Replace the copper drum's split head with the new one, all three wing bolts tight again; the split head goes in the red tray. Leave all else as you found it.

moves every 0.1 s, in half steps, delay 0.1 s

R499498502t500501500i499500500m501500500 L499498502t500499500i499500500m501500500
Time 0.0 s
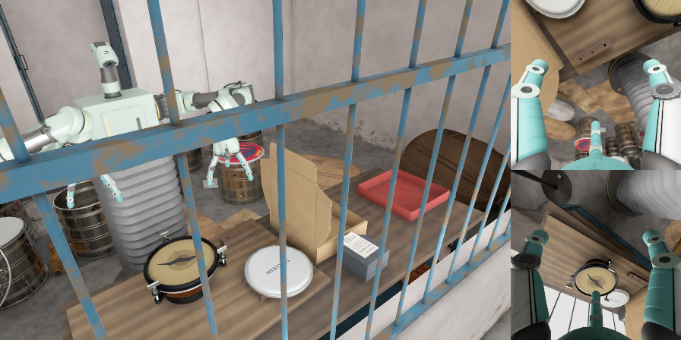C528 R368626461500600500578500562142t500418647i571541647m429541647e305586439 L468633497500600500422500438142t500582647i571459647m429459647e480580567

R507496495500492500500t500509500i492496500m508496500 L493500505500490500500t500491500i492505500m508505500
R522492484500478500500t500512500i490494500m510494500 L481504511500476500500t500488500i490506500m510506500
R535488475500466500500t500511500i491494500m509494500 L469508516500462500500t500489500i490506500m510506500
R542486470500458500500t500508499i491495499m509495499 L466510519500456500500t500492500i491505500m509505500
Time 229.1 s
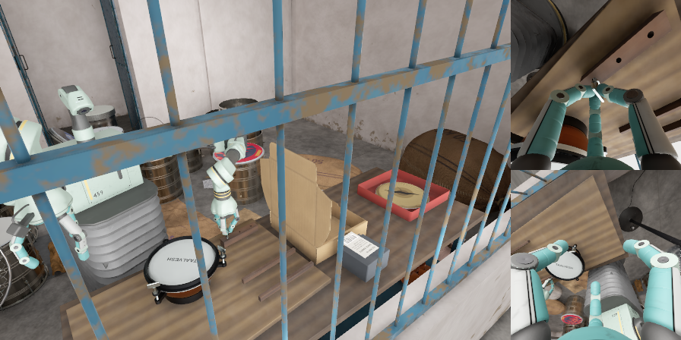C528 R395606374500600500407500536091t500446646i547527647m453526647e333570400 L462686485500600500591500542001t500510646i505495644m494494644e470624555

Li483514486m520514484
Lt500479487
hold
hold
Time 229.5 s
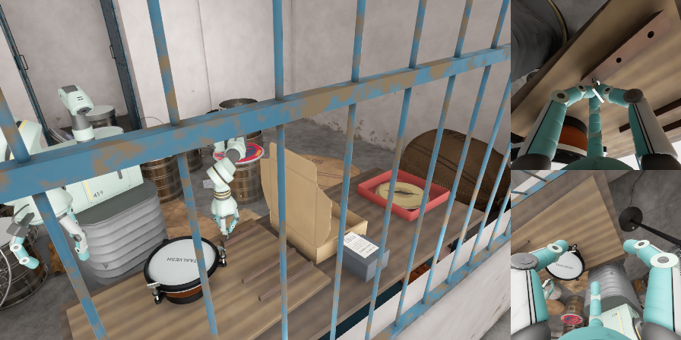C528 R395606374500600500407500536091t500446646i547527647m453526647e333570400 L462686485500600500591500542001t500510646i506495644m494494644e470624555

L497482501
L497466501i484515487
L498450499
L496444500t500480488i481513485
L485430495501502498500
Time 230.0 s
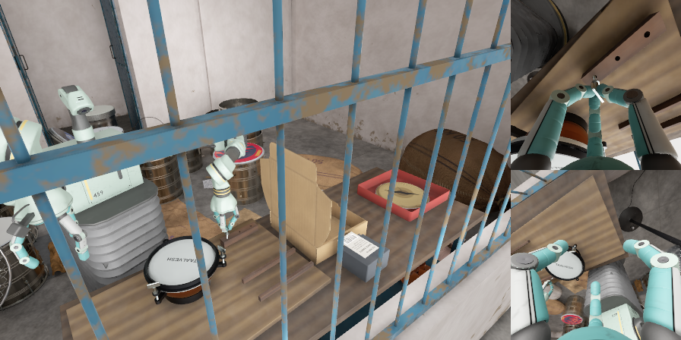C528 R395606374500600500407500536091t500446646i547527647m453526647e333570400 L462679485500600500591500542001t500510646i506495644m495494644e470621555

L470416489
L451402477
L436398472500502500500
L418404463500504500500
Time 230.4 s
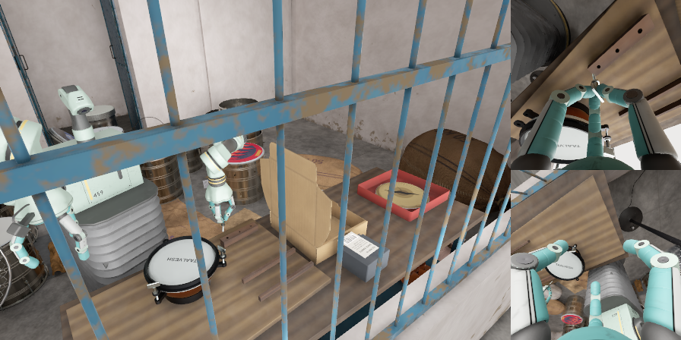C528 R395605374500600500407500536091t500446646i547527647m453526647e333570400 L457667482500600500591500542001t500510646i505494644m495494644e470612550

L405420458
L392446452501504498500
L385468448501504498500
L379484447503506499500
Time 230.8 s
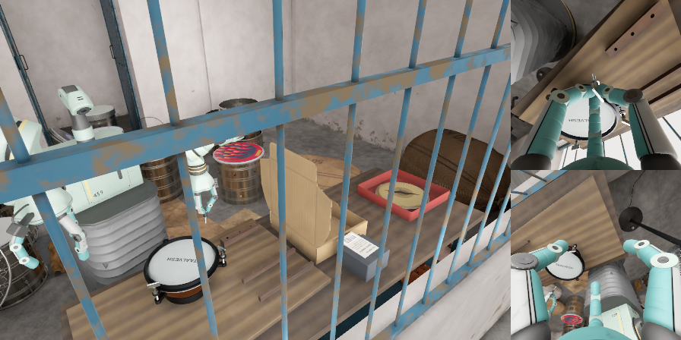C528 R395606374500600500407500536091t500446646i547527647m453526647e333570400 L438654474501600500592499539001t500510646i505494644m495494644e467605536

L378492444
L379498447500506500500
L386504451
L413520464500504500500
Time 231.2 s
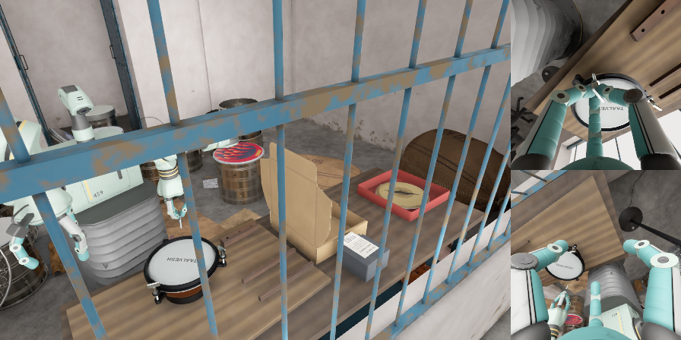C528 R394606374500600500407500536091t500446646i547527647m453526647e333570400 L418653465502600501593498536001t500510646i505494644m495494644e461605517

L446532479
L475530492
hold
hold
